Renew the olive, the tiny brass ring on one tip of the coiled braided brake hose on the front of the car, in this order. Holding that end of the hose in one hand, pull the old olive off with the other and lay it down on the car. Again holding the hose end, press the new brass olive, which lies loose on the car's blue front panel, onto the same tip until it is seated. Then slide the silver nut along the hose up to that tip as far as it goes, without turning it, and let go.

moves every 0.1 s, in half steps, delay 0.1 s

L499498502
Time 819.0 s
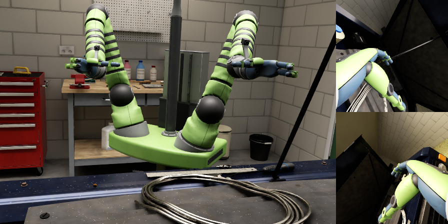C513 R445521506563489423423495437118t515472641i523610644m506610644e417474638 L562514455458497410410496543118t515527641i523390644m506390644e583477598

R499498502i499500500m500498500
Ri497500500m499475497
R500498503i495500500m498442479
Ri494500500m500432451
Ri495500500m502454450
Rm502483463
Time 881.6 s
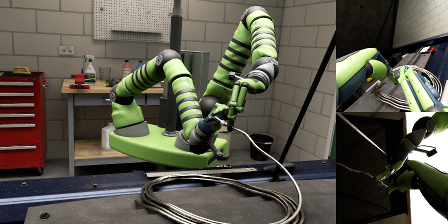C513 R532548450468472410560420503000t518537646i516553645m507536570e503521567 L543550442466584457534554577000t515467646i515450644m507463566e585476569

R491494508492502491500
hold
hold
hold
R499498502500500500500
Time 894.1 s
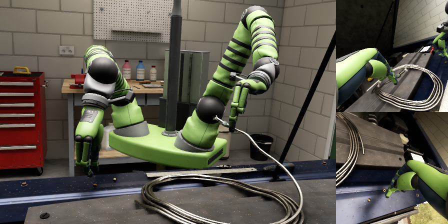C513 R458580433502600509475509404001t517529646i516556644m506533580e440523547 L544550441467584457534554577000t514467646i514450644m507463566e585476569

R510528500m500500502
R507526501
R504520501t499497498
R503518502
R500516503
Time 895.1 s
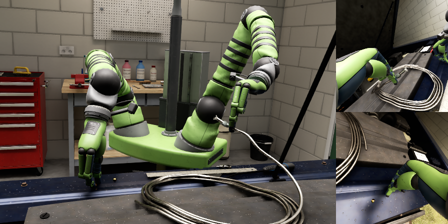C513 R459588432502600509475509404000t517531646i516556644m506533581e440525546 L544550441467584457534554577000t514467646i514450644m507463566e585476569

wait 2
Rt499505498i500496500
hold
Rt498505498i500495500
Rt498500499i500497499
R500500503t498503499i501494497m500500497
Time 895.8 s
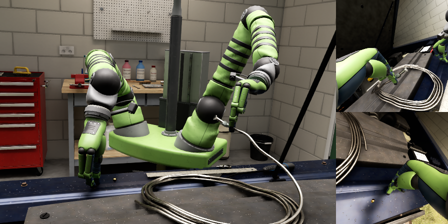C513 R459588432502600509475509404000t517537645i515554644m506534582e440525546 L544550442467584457534554577000t514467646i514450644m507463566e585476569

Ri501493497
Rt499505499i501492497m500500496
Rt499506500i501494499m500500496
Rm500500496
hold
Rm501500496
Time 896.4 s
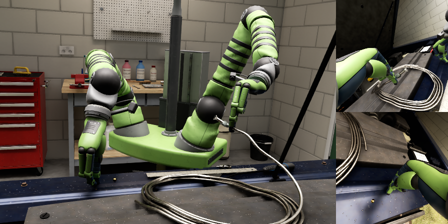C513 R459587432502600509475509404000t517537646i516551643m506534579e440525546 L544550442467584457534554577000t514467646i514450644m507463566e585476569

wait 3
Rm500500496
hold
hold
R500500503
R500496503
R500492503
R500488503
R499478504
R499470504m500500496
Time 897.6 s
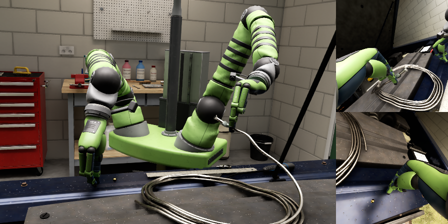C513 R460586432502600509475509404000t517539646i516551643m506533577e441525546 L544550441467584457534554577000t514467646i514450644m507463566e585476569

R499462504t499505499i500495498
R500462503
R500470503m501500496
Rt498506499i500494498
Rt499506499m500500496
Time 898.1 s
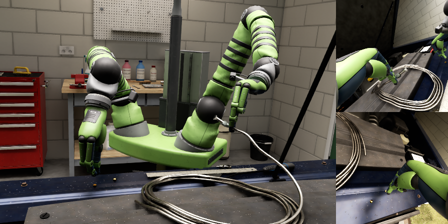C513 R460580432502600509475509404000t517539645i516551643m507533575e442524546 L544550441467584457534554577000t514467646i514450644m507463566e585476569

R498496503m500500496
Rt499503500i501497499m500500496
R498498503i501496499m500501497
Rt499502500i500497499
Rm500501499
hold
R499500504494500501500t499500500i500498499m500501500
R501504506488500503500t499494501i500502500m500500503
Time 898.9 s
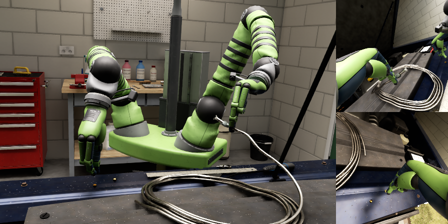C513 R460580432502600509475509404000t517539645i515551644m506534574e442524546 L544550441467584457534554577000t514467646i514450644m507463566e585476569

R500510510479500507500t499488501i500505500
R500516513472500506500t499488500i500505500m500500503
R502518514471500507500m500500503
R500516513475500506500t498494500m500500503
R502510510482500503500
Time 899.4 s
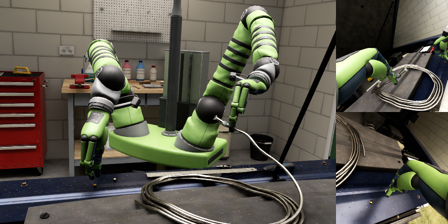C513 R459583433498600494475493403000t517530646i515556644m506532577e439514552 L544550442467584457534554577000t514467646i514450644m507463566e585476569

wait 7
Rm500501502
hold
hold
R499500504
R499504504
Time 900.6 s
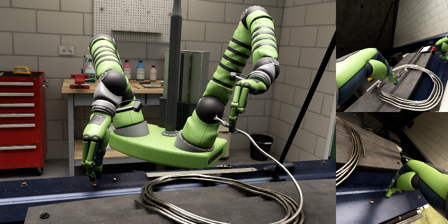C513 R460584433497599488475488404001t516528646i515557644m506531578e440510555 L544550441467584457534554577000t514467646i514450644m507463566e585476569

R499508504
R500510503
R499512502
R499512502
R498510503
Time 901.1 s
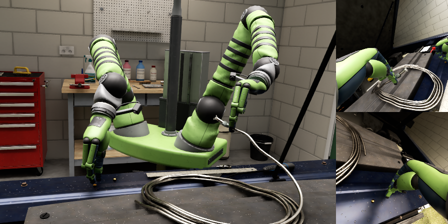C513 R460585433497599488475488404001t516528646i515557644m506531579e440510555 L544550441467584457534554577000t514467646i514450644m507463566e585476569

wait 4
R500500503
hold
hold
hold
Rt499502499i500498500m500502503
Rt499504499i500496500
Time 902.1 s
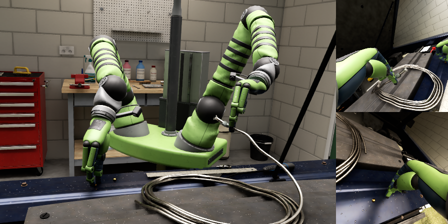C513 R460587433497599488475488404001t516528646i515557644m506531579e440511554 L544550441467584457534554577000t514467646i514450644m507463566e585476569

Rt499504499
Rt498504499i500496500
Rt498504499i500496500
Rt498499500i499500500
Rt499503499i500496498m501501499
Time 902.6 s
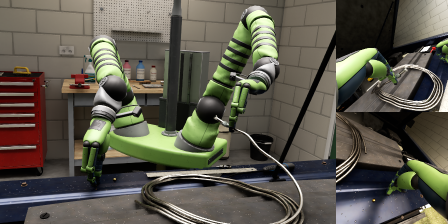C513 R460587433497599488475488404000t516536646i515553644m506533580e440511554 L544550441467584457534554577000t514467646i514450644m507463566e585476569

Rt499506499i501494497m501500496
Ri501493498
Rt499506500i501493498m500500496
Rm500500496
Ri501493497m500500496
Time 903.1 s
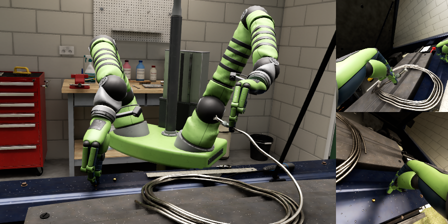C513 R460587433497599488475487404000t517538645i515551644m507533578e440511554 L544550442467584457534554577000t514467646i514450644m507463566e585476569

Rt499507499m500500496
hold
Rm500500496
Rm500500496
hold
Rm501500496
hold
Rm500500496
Rm500500496
hold
R499498502m500500496
R499496502
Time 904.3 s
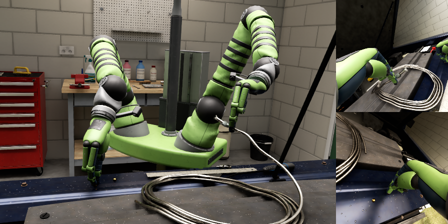C513 R460587433497599488475487404000t517538645i515551644m506533574e440511554 L544550441467584457534554577000t514467646i514450644m507463566e585476569

R499494502m501500496
R499492504
R499492504
R499492504t499505500m500501497
Rt499506500
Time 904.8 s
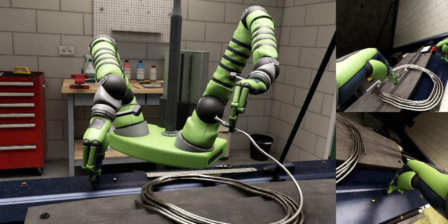C513 R460587433497599488475488404000t517539645i516550643m507533572e440510555 L544550441467584457534554577000t514467646i514450644m507463566e585476569

hold
Rm500501497
Rt499505499
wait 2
R500490503t499501500i500496499m501500500
R499484502501504498500t499493501i500501500m500499504
R499482502502512497500t498488501i499505500m500500509
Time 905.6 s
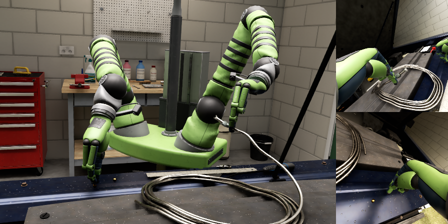C513 R459586433497599488475488404000t517539645i516551643m506533571e440510555 L544550441467584457534554577000t514467646i514450644m507463566e585476569

R499488502504520495500t498489501i500505500
R500494500505530494500m500502505
R498496499506536492500m500501502
R498496499507542491500m500501502
R500496497507542491500
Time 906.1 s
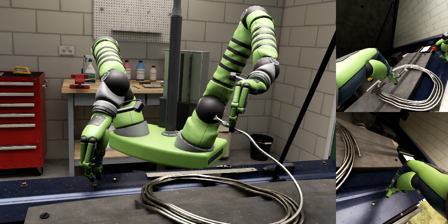C513 R459584433499600491461491408000t516529647i515556644m506532578e443512553 L544550441467584457534554577000t514467646i514450644m507463566e585476569

R498496499507544491500
R497496498507542491500
R498496499507542491500
R498498499508538493500t499497499m500501502
R497498500507532495500
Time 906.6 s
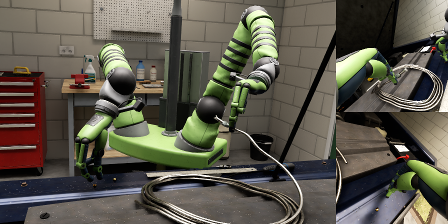C513 R460584432503600496438499421000t516528647i515556644m506532578e450519548 L544550441467584457534554577000t514467646i514450644m507463566e585476569

R499498502504524495500
R500496503502514497500
hold
Rt498497500
hold
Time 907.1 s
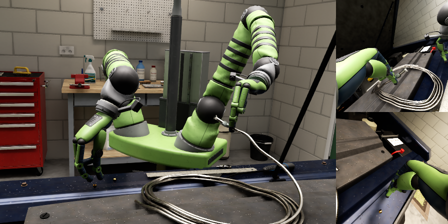C513 R460584432507600499424504435000t517529646i515556644m506532579e454526545 L544550441467584457534554577000t514467646i514450644m507463566e585476569

hold
R498498503
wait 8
R500506503
R500514503
R499518502
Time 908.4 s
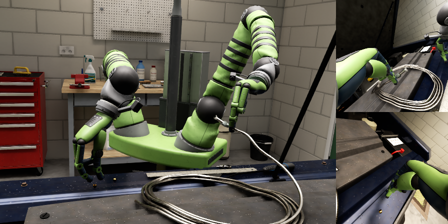C513 R460584432507600499424504435001t517528646i515556644m506532579e454527545 L544550441467584457534554577000t514467646i514450644m507463566e585476569

R498518503
R498514503
R499512504
hold
R500502503
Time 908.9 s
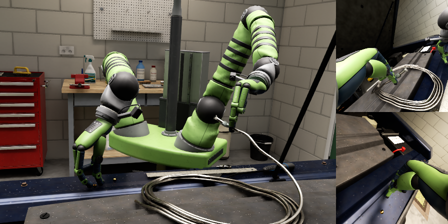C513 R460588432507600499424504435001t517528646i515556644m506532579e454527545 L544550441467584457534554577000t514467646i514450644m507463566e585476569

hold
Rt498497500
Rt497497500
hold
Rt498505499i500496500m501502502
hold
R499500504t499505499i500496500
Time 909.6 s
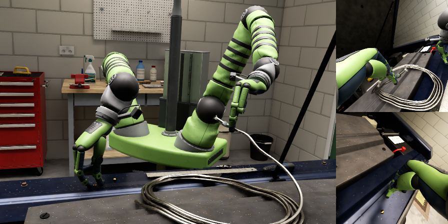C513 R460588432507600499424504435001t516528646i515556644m506532579e454527545 L544550441467584457534554577000t514467646i514450644m507463566e585476569

Rt499500500i500499500m500501502
Rt498503500i500496498m500501501
Rt498506500i500493497m500501497
Rm500500496
Ri501495499m500500496
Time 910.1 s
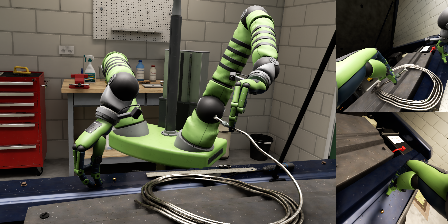C513 R460588432507600499424504435000t517533646i515552643m507533578e454527545 L544550441467584457534554577000t514467646i514450644m507463566e585476569

R499502502i501496499m500500496
Rm500500496
hold
R499502504
Ri500497499m501500496
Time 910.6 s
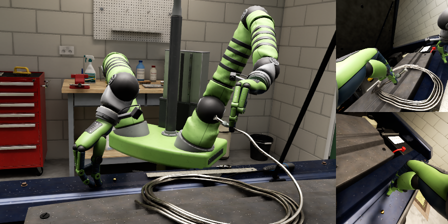C513 R460588431507600499424504435000t516533646i516551643m506533575e454527545 L544550442467584457534554577000t514467646i514450644m507463566e585476569

hold
hold
hold
hold
Rm500501497
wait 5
R499500504
hold
R499498504
hold
R499498502
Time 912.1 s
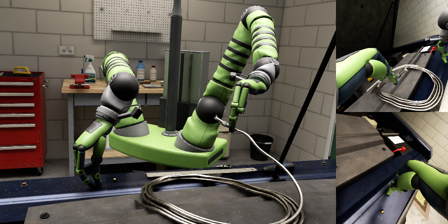C513 R460588432507600499424504435000t516534646i515551643m507533574e454527545 L544550441467584457534554577000t514467646i514450644m507463566e585476569

R499496502
R499496502
R499494504t499506499i501495498
R499494504t499507499i500494498m500500496
R499492504
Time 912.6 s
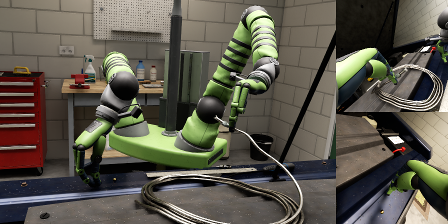C513 R460587432507600499424504435000t516536646i516550643m506533574e454527545 L544550441467584457534554577000t514467646i514450644m507463566e585476569

Rt499507500i501493498
Ri501492497m501500496
Rt499507499
Ri501492497
hold
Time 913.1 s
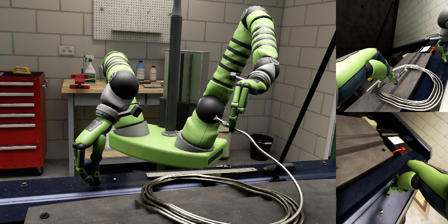C513 R460587432507600499424504435000t516536646i515550643m507533572e454527545 L544550441467584457534554577000t514467646i514450644m507463566e585476569

Rt499508499m500500496
R500486503i501492497
R500468503i501491497
R500448503m500501497
R500434503
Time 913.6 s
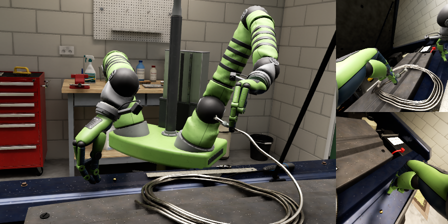C513 R460584432507600499424504435000t516537645i515550644m506533571e454527545 L544550441467584457534554577000t514467646i514450644m507463566e585476569

R502428507498498499500
R508428509494492498500
R514436514488484493500
R525450520482474491500
R531464525477468487500e439398564
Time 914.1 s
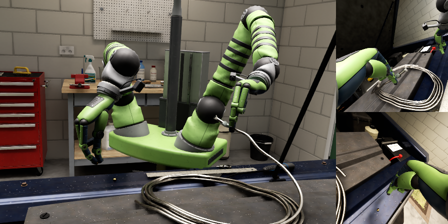C513 R461571432509600496428503431000t516537645i515550644m506534570e454523547 L544550441467584457534554577000t514467646i514450644m507463566e585476569

R539472528474464484500
R542474531473460483500
R545474531471460482500
R543476529471460482500
R543476529471460482500t500507500i501491496m501501497
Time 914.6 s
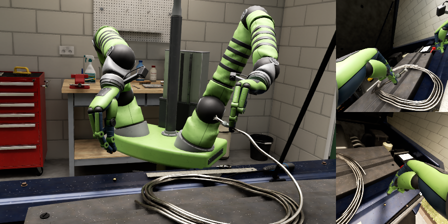C513 R470566436522596482448496415000t516537645i515550644m506534570e442504560 L544550442467584457534554577000t514467646i514450644m507463566e585476569

R540476530473460483500
R543476529470460483500
R542476528468464482500
R546476529465466480500
R545476531463470478500
